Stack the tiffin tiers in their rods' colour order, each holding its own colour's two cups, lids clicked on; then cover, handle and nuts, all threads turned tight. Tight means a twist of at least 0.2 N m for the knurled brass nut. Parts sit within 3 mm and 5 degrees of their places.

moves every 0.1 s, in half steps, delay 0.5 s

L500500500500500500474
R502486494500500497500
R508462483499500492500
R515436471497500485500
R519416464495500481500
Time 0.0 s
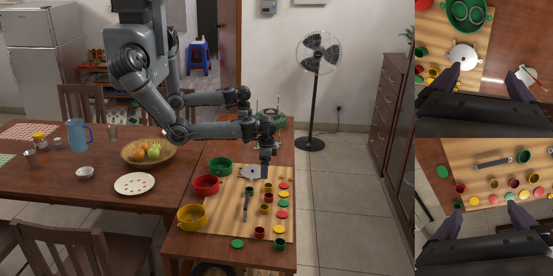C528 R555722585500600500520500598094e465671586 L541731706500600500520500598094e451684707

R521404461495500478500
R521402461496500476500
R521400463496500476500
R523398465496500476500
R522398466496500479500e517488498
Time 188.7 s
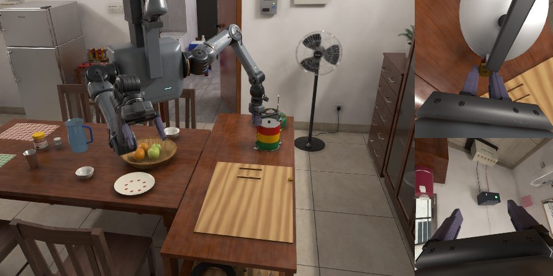C528 R451636496536562430589500546094e408678578 L564746755500600500543500410024e528610763

L499498494500452500500
L499498492500414500500e473512525
L499500492500394500500
L502502491500386500500
L505500491500384500500e468528528
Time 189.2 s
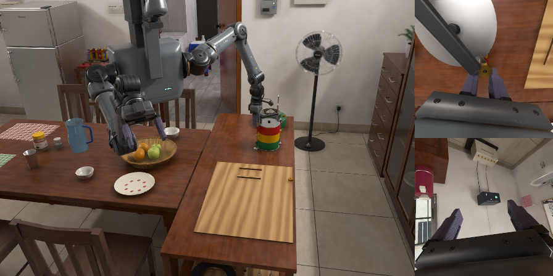C528 R451636496536562430589500546094e408678577 L564746757500600500459500409024e534607757

L505500494500384500500e465528528
L504500495500390500500e473530522
L507500495500404500469
L505500497500448500500
L500500500500498500500
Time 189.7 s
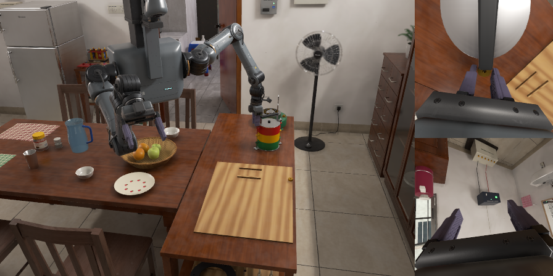C528 R451636496536562430589500546094e408678578 L564746755500600500533500406030e528610762

L498500503500548500500
L493500505502586501500e518480486
L494500508500606500500
L495500509500608500500
L498500506500584500500
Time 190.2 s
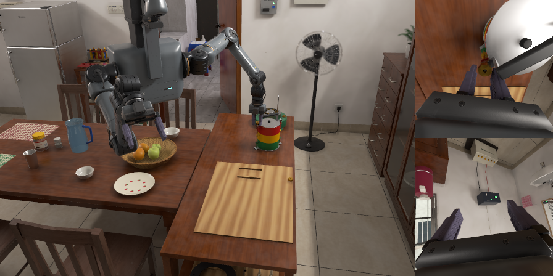C528 R451636496536562430589500546094e408678578 L565746753501600500594499465028e522617768

L499500504500556500500
L500500503500542500500
L502500501500538500500e508496493
L502500501500538500500
L503500502500542500500
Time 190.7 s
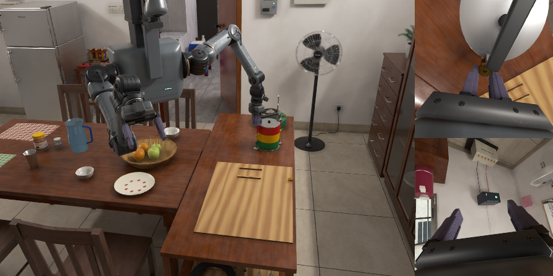C528 R451636496536562430589500546094e408678578 L564746755500600499544499410024e527611763

L502500504500564500500
L503500505500580500510e519488482
L503500502500550500506
L502500497500502500500
L501500493500452500500
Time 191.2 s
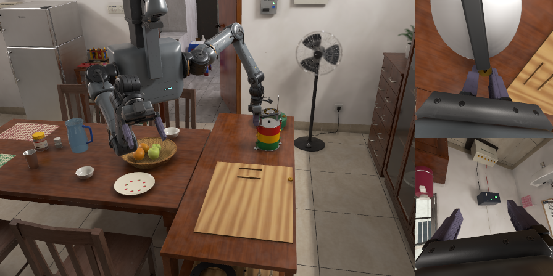C528 R451636496535562430589500546094e408678577 L564746756500600499502499400024e530608761

L498498493500416500500
L498500493500394500500e468516528
L501500493502386501500
L503500492502384501500e468528528
L506500492500384500500
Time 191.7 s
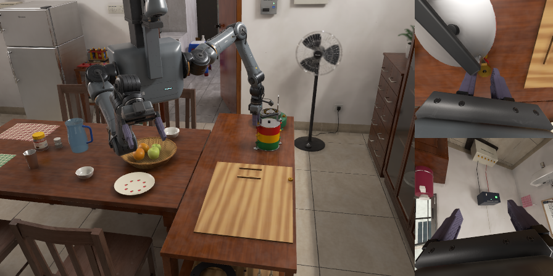C528 R451636496536562430589500546094e408678578 L564746757500600499461499408034e534607757

L505500494500390500500
L507500495502404501470
L505500497500448500500
L500500500500498500500e495504503
L496500505500548500500e507490495
